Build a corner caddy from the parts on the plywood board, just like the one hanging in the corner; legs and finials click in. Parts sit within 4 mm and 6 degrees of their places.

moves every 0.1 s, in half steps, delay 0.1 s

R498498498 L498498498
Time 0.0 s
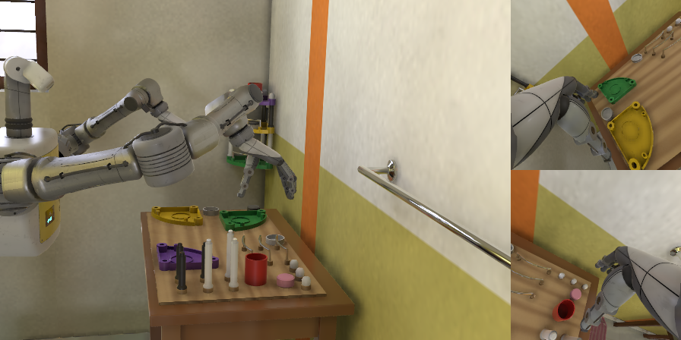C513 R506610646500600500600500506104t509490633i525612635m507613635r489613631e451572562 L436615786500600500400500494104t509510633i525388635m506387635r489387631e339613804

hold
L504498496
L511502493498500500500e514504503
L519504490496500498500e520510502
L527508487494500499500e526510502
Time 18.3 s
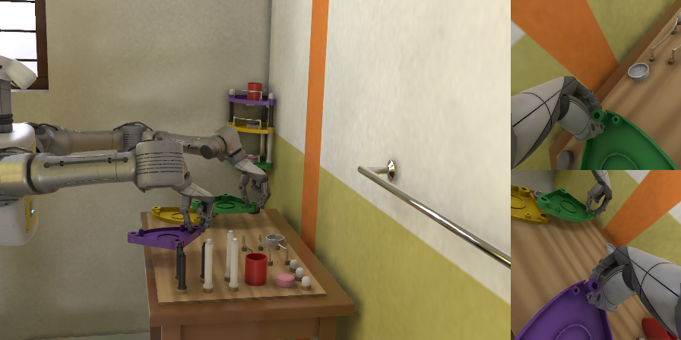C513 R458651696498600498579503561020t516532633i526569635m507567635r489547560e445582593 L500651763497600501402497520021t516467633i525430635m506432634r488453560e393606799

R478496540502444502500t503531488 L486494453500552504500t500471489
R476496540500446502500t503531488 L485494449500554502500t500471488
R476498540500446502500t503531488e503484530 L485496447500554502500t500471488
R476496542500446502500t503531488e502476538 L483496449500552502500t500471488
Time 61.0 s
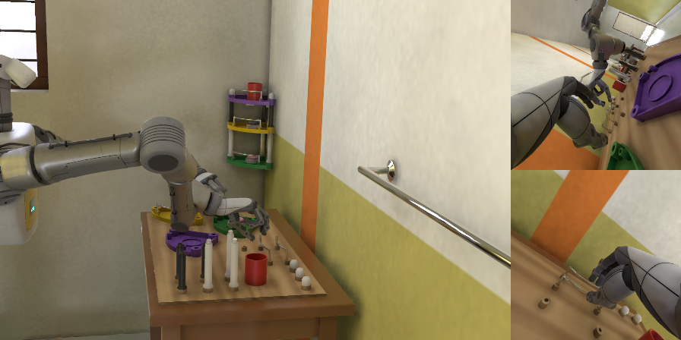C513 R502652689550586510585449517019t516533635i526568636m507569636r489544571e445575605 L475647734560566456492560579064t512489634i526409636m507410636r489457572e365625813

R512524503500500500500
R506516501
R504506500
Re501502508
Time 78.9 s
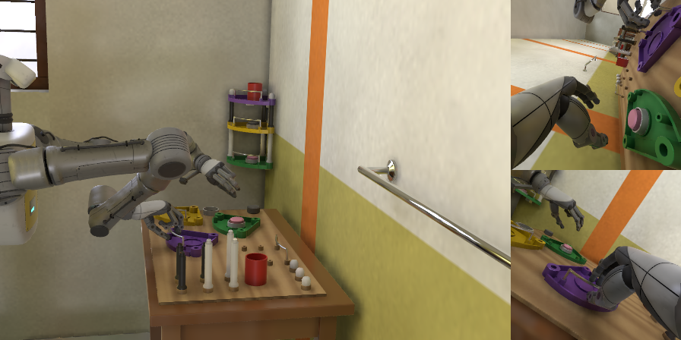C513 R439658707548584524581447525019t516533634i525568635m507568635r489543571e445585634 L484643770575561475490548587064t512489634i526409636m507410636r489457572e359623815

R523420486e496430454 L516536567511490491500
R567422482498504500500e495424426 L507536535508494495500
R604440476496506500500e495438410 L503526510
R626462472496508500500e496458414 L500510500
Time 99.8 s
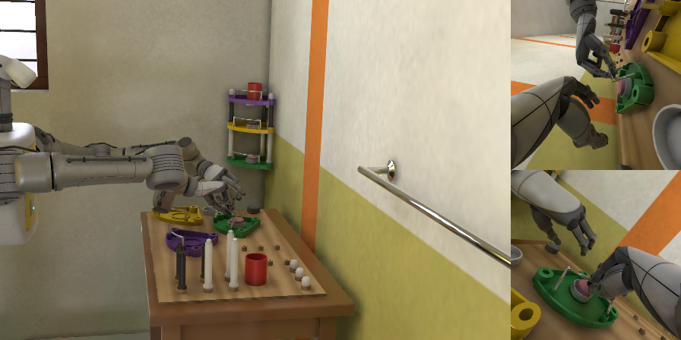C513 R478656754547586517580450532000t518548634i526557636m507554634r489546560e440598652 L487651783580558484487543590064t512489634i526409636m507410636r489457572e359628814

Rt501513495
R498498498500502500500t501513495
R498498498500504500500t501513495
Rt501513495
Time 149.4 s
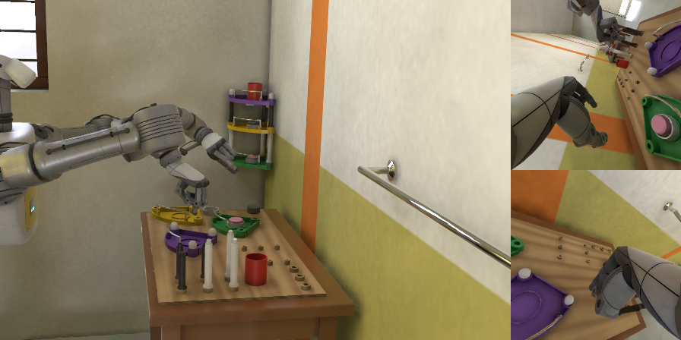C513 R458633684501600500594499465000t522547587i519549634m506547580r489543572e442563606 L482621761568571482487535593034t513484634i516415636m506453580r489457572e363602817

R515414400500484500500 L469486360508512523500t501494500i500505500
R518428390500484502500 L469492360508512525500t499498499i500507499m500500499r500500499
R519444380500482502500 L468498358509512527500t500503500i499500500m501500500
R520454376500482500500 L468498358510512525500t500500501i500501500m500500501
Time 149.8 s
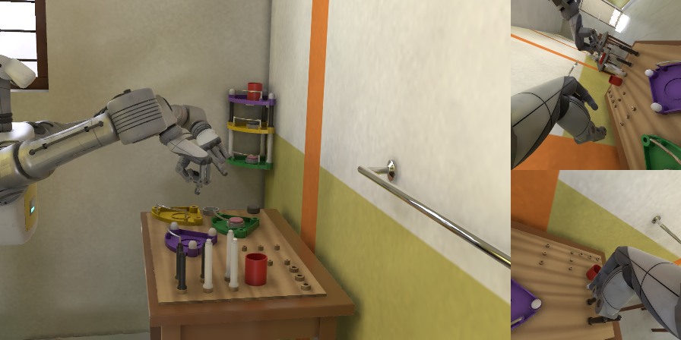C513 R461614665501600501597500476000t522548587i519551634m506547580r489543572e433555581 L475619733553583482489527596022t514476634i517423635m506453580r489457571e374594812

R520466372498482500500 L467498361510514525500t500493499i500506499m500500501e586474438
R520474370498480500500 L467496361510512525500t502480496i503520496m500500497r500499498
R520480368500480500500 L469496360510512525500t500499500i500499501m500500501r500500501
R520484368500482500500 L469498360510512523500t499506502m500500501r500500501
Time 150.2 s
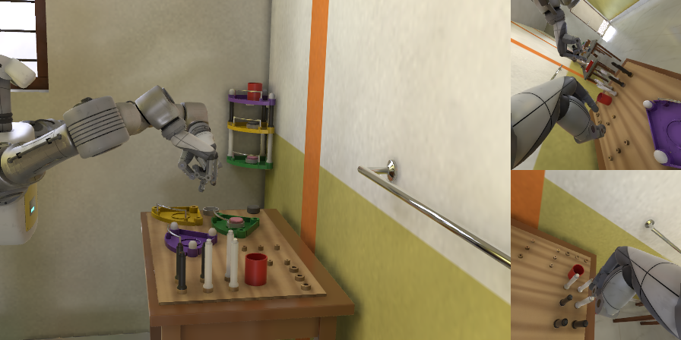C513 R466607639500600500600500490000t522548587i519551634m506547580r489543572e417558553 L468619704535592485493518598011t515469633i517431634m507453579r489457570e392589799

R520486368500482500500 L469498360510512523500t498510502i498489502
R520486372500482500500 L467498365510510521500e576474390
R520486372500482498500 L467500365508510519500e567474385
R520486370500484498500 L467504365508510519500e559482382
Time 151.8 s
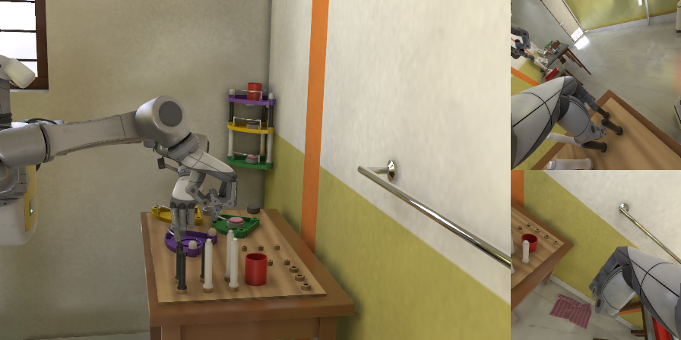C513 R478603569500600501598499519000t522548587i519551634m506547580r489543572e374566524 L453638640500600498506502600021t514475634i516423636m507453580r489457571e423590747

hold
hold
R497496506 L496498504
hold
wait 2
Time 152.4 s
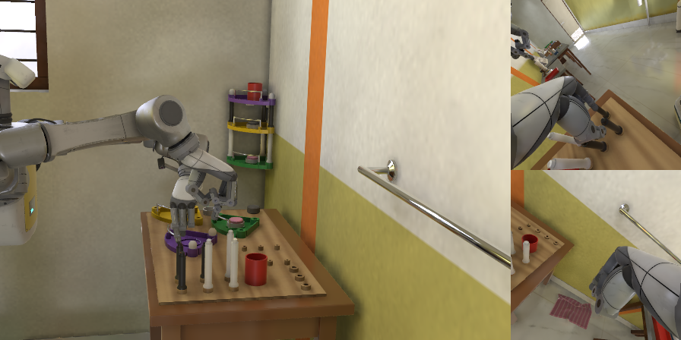C513 R478603569500600501598499519000t522548587i519551634m506547580r489543572e374566524 L453638640500600498506502600021t514475634i516423636m507453580r489457571e423590747

hold
L498520502t501496500i500504500
L498542502500502500500t501492500i500507500
L496546502t501490500i500510500e503524494
L496536502t502489500i501510500
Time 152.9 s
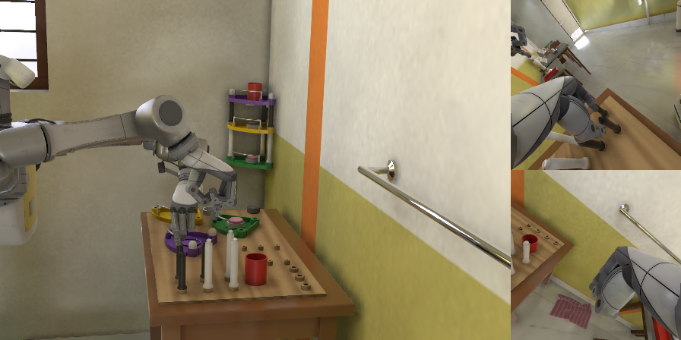C513 R478603569500600501598499519000t522548587i519551634m506547580r489543572e374566524 L453642640500600498507502600016t515472634i516427636m507453580r489457571e423592747

L496520502500500500500t500497500i500506500
L496510502t500501500i500502500
Lt501489496i502513495m500500499r500500499
Lt502475491i504524490m500500496r500500497
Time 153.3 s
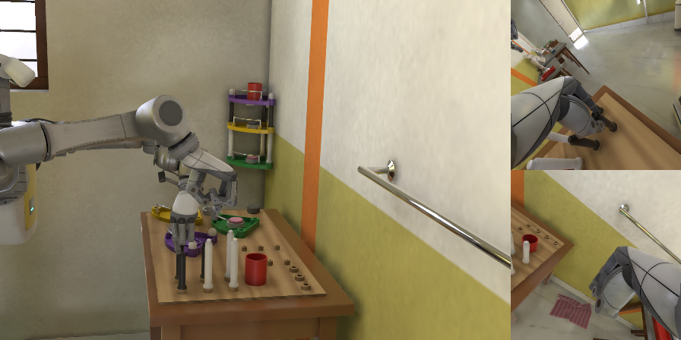C513 R478603569500600501598499519000t522548587i519551634m506547580r489543572e374566524 L453648640500600498507502600006t516466635i517434636m507453580r489457571e424595747

L498500502t504467486i506531485r500500497
Lt504468486m500500497r500500497
Lt503469486m500500497r500500497
Lt503469486m500500497r500500497
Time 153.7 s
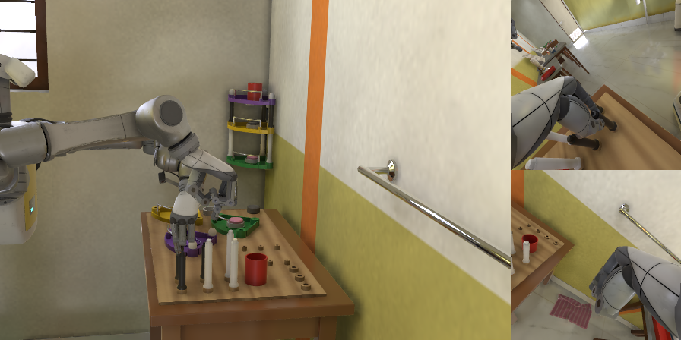C513 R478603569500600501598499519000t522548587i519551634m506547580r489543572e374566524 L453648640500600498507502600001t517462633i517438635m507453576r489457568e424595747

L498496500t503470486m500500497r500500497
L498494500t503471487m500500497r500499497
L498492500t503472488i505528487m500500497r500499497
L496490502t503472488m500500497
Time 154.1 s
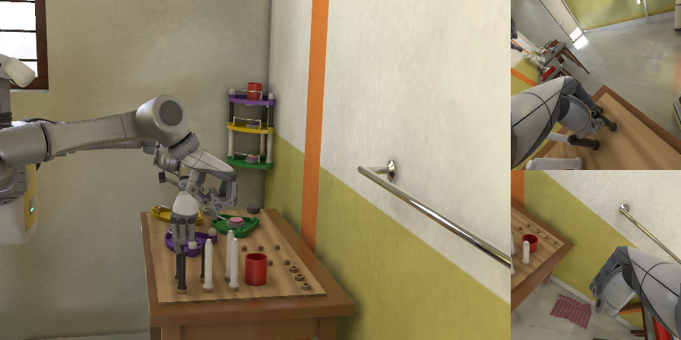C513 R478603569500600501598499519000t522548587i519551634m506547580r489543572e374566524 L453648640500600498507502600001t516462634i517437635m507453573r489456564e424595747

L496486502t503473489i505527488m500500497r500499498
L498484502t503474489i505526488m500499497
L498482500t503475490r500499499
L498480500t502476490i505525489r500498499
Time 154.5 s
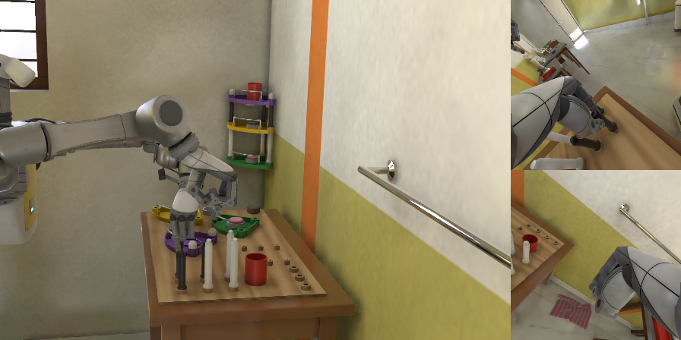C513 R478603569500600501598499519000t522548587i519551634m506547580r489543572e374566524 L453646640500600498507502600002t516463634i517436635m507452569r489455561e424594747

L498474502t502476491
L499464506t502476491i504524490
L498440520t503475490i505525489
L498420540t502475490
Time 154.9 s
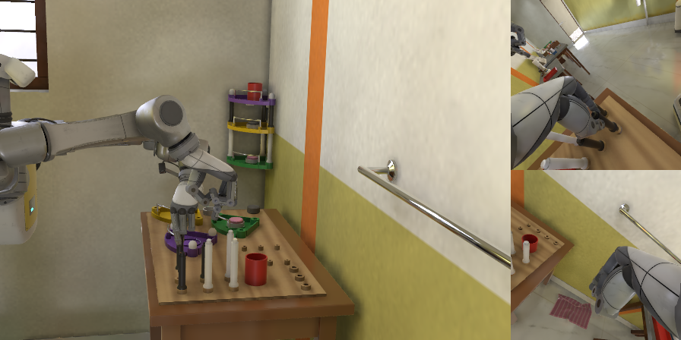C513 R478603569500600501598499519000t522548587i519551634m506547580r489543572e374566524 L453640641500600498507502600003t516463634i521436636m507452568r489453560e423591747

L499416576t503475490i495525488e479456556
L500430606t504473489e471466577
L500452629t504472488i505527487e463486594
L501472641t504473489i502528487e457500598
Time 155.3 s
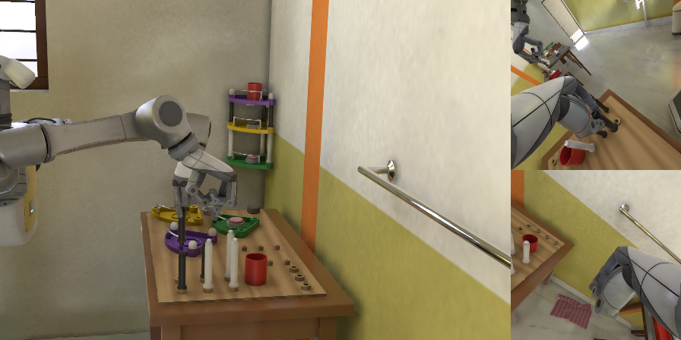C513 R478603569500600501598499519000t522548587i519551634m506547580r489543572e374567524 L453625654501600498507502600003t516463634i520436636m507452568r489453560e419583759

L501490642t504472489e451508597
L501498642t504472488e446510591
L501502642t504472488i505527487
L501502642t504473489i505527488
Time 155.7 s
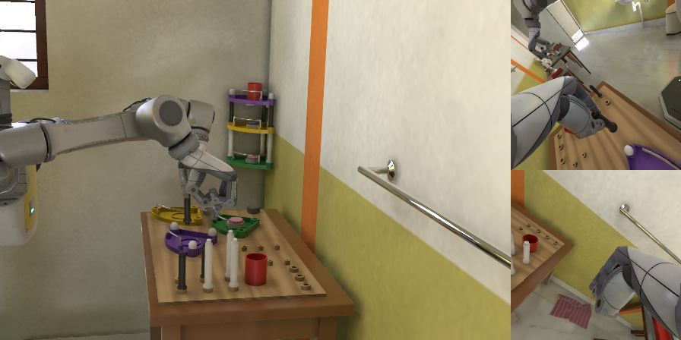C513 R478603569500600501598499519000t522548587i519551634m506547580r489543572e374567524 L453622683501600498507502600003t516463634i517436635m507452568r489453560e408584780

L502504644t504473489
L501504642e438508566
L501504642e443504556
L501504642e442502550
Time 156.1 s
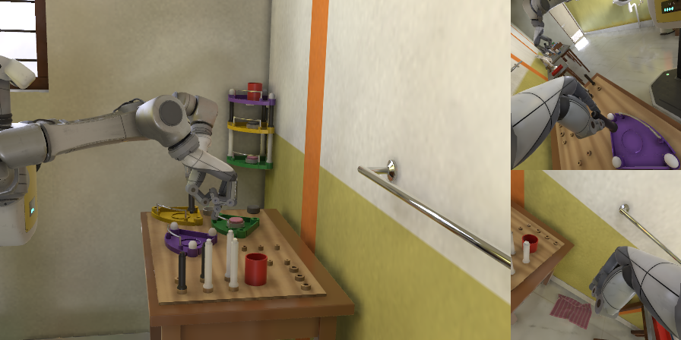C513 R478603569500600501598499519000t522548587i519551634m506547580r489543572e374567524 L454622712501600498507502600003t516463634i518436636m507452568r489453560e395586796

L501504642
L501506642
L501520641
L501538633e466514523
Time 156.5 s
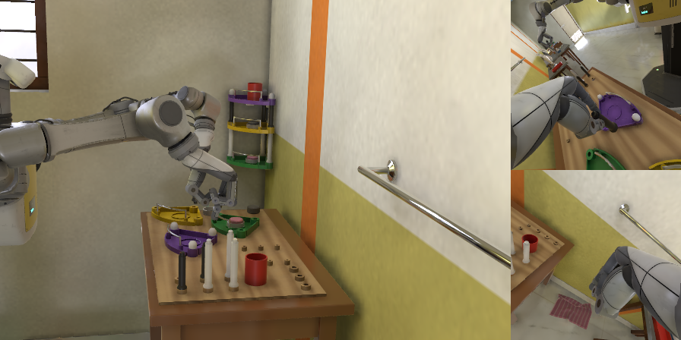C513 R478603569500600501598499519000t522548587i519551634m506547580r489543572e374567524 L455623741500600498507502600003t516463634i518436636m507452568r489453560e383587806

L500560604t505474489i504526488
L499572570
R498498500 L499564536
L499546514
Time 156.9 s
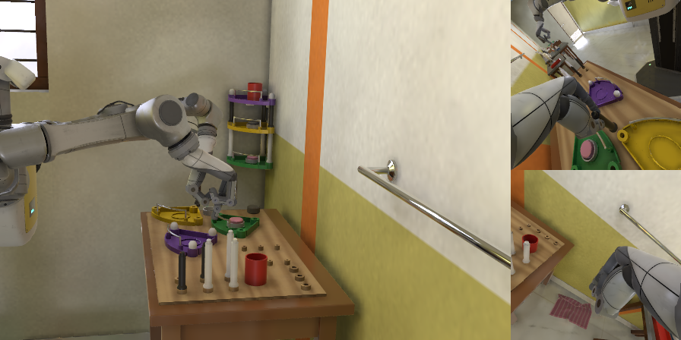C513 R478603569500600500598499519000t522548587i519551634m506547580r489543572e374567524 L455634763500600498507502600003t516463634i517436635m507452568r489453560e377592810

L498524502
Lt505473489i505527488
hold
L498500500
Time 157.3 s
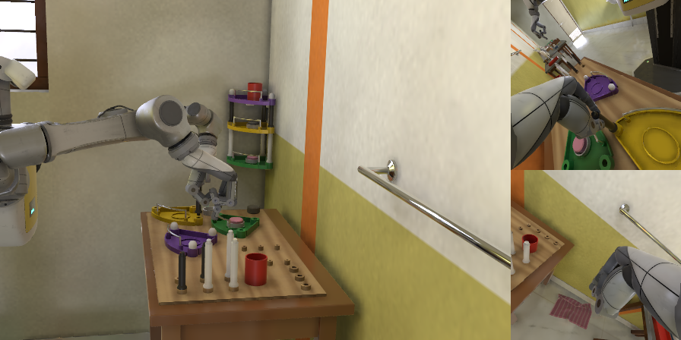C513 R478603569500600500598499519000t522548587i519551634m506547580r489543572e374567524 L455641764500600498507502600003t516463634i517436635m507452568r489453560e377595811

hold
hold
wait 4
L498498498
hold
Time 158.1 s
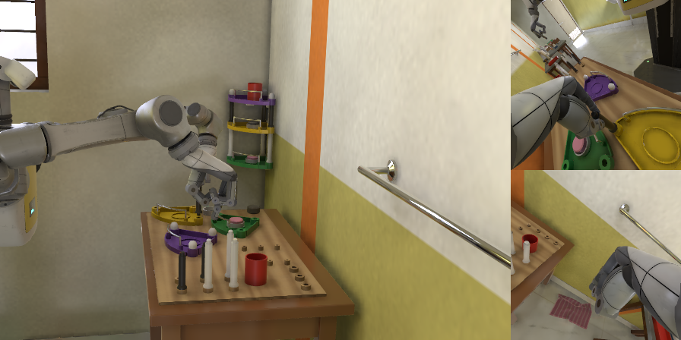C513 R478603569500600500598499519000t522548587i519551634m506547580r489543572e374567524 L455641764500600498507502600003t516463634i517436635m507452568r489453560e377595811

hold
hold
L498498500496500500500
L498500500494500501500t505474489i505526488
L498504502
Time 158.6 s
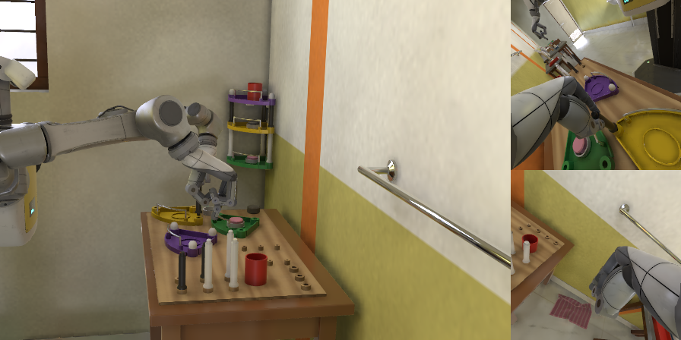C513 R478603569500600501598499519000t522548587i519551634m506547580r489543572e374567524 L455641764499600497507503600003t516463634i517436635m507452568r489453560e377595811

L498506500
L498506500t505473489i505527488
L498506500
L498504500
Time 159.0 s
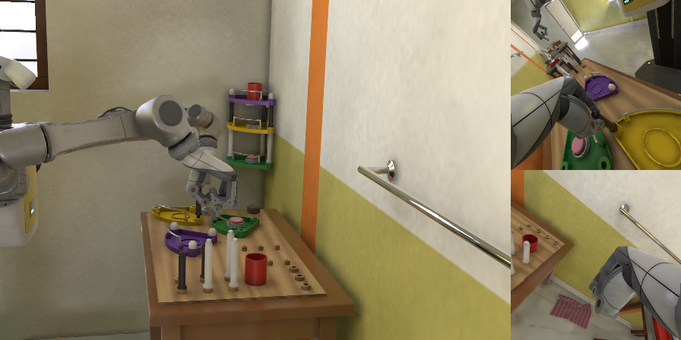C513 R478603569500600500598499519000t522548587i519551634m506547580r489543572e374567524 L455642764499600496507504600003t516463634i517436635m507452568r489453560e377596811

L498504500
L498504500
hold
hold
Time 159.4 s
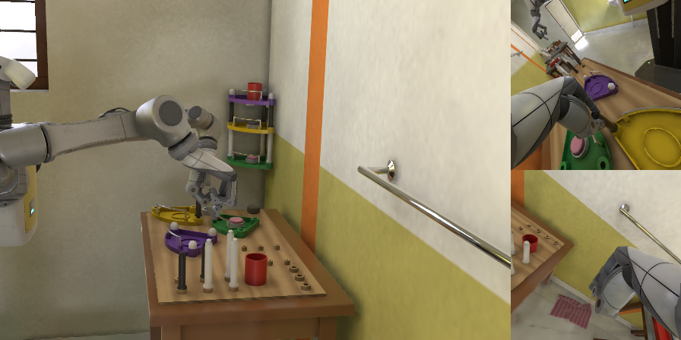C513 R478603569500600500598499519000t522548587i519551634m506547580r489543572e374567524 L455643764499600496507504600003t516463634i517436635m507452568r489453560e377597811

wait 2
L498504502
L498508502498500500500
L498512500
L498514500
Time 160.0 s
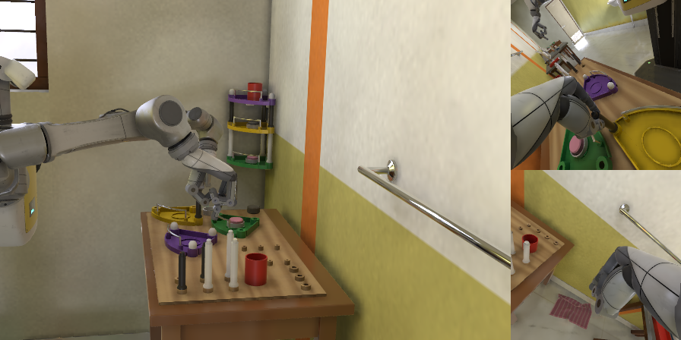C513 R478603569500600500598499519000t522548587i519551634m506547580r489543572e374567524 L455645764499600495507505600003t516463634i517436635m507452568r489453560e377598811

L498518500
L498522500
L498522502500500500500t505472489i506528487
Lt503471488i506529486
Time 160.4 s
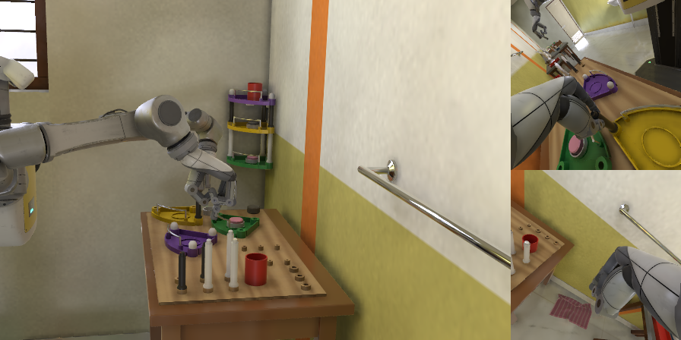C513 R477603569501600501598499519000t522548587i519551634m506547580r489543572e374567524 L455645764500600495507505600003t516463633i517436635m507452568r489453560e377598811

Lt503470487i506530485
Lt503470487i506531485
L498518500t502476491i504524490
L498508500t500492498i501509498e504498500
L496500500t500501500i496500500e504492500
L498494498i492498499
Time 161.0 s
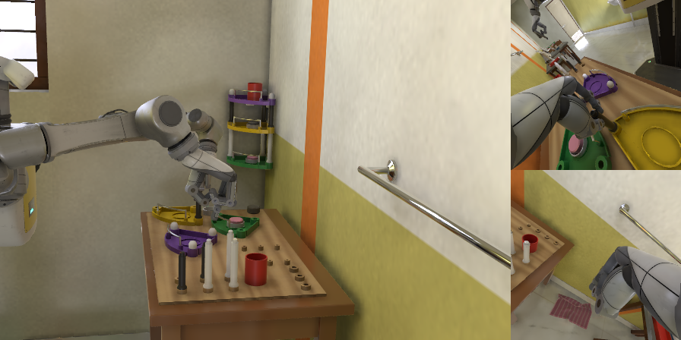C513 R478603569500600501598499519000t522548587i519551634m506547580r489543572e374567524 L455646764500600495507505600002t516463633i525437636m507452568r489453560e377598811

Lt500501500
Li499499500
L496494500t500502500i499497500
L496482500t499506500i499493500m500501503r500502503
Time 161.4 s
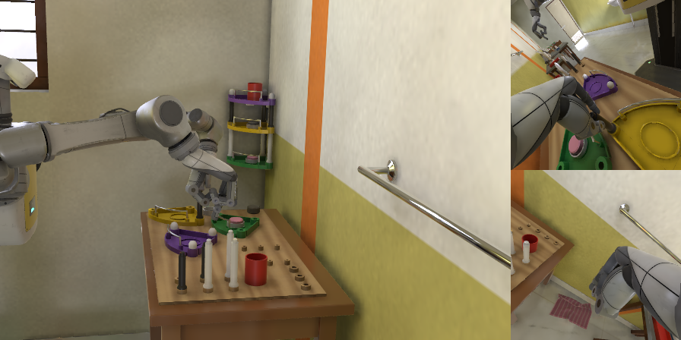C513 R478603569500600500598500519000t522548587i519551634m506547580r489543572e374566524 L455645764499600495507505600007t516466634i517434635m507452568r489453560e377597811

L498464500t498510500i499490500m500501505r500503507
L498436498t499507500m500503506r500503507
L497414490i500496500m500500507r500501506
L499398464r500500504
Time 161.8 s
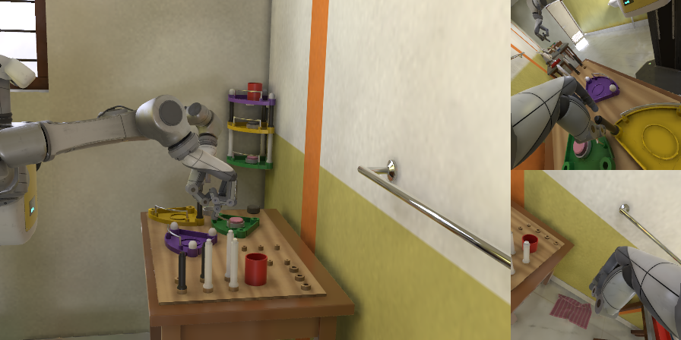C513 R478603569500600500598499519000t522548587i519551634m506547580r489543572e374566524 L455638764500600495507505600019t514474634i516424635m507453573r489456566e377594811

L498398434m500499504r500500503e526456479
L498418400e536458473
L498446378m499500502
L497476368500500500500m499500502
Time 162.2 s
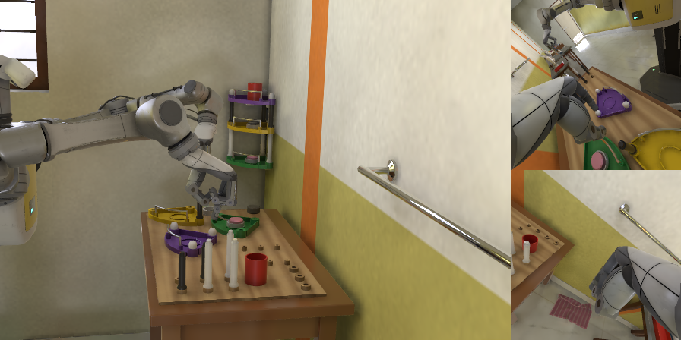C513 R478603569500600500598499519000t522548587i519551634m506547580r489543572e374567524 L455619751500600495507505600021t514475634i516423635m507453578r489456571e381585807

L499490363
L497500364500500500500m500500501e558496452
L497504364e559492446
L497504364500500498500
